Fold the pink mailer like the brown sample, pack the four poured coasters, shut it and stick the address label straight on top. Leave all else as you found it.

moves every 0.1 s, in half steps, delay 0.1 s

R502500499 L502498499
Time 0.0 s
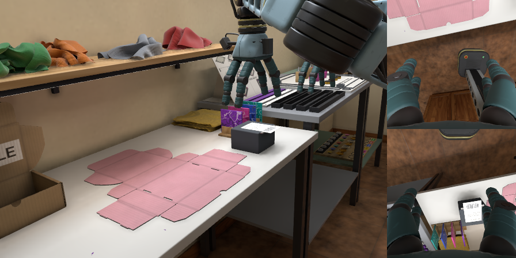C518 R596553519500600500423500436112t519434631i519566631m481566631r481434631e672503522 L531541438500600500577500564112t519566631i519434631m481434631r481566631e544505365

R502494499 L502494499
R502480499e498484499 L502480499e499480502
R504462501e498464499 L504462501e499462504
R504444501e498448499 L504444501e499446504
R504432501e499440498 L504432499e501438504
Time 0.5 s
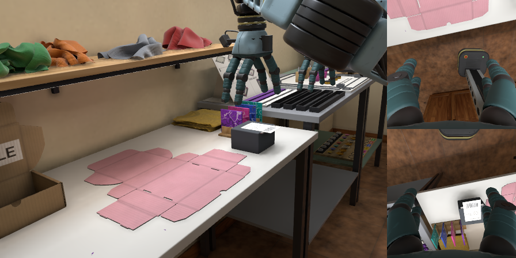C518 R596551519500600500423500436112t519434631i519566631m481566631r481434631e672501522 L531538438500600500576500564112t519566631i519434631m481434631r481566631e544503365

R504432499e499442498 L504432499e501438504
R502440499e498446499 L504438499e501442504
R502446499e498448499 L502444501e499444504
R502448501e498448501 L502446501e499446502
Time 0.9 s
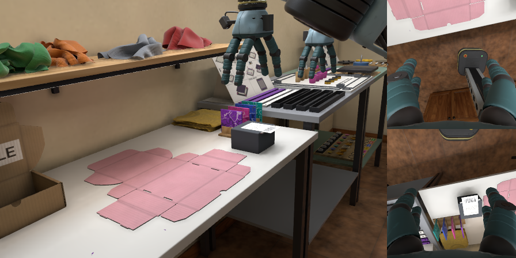C518 R596540519500600500423500436112t519434631i519566631m481566631r481434631e672491522 L531528438500600500577500564112t519566631i519434631m481434631r481566631e545493365

R502456501e499450502 L502454499e498448499
R502470499e499464502 L504470499e498462499
hold
R504494499
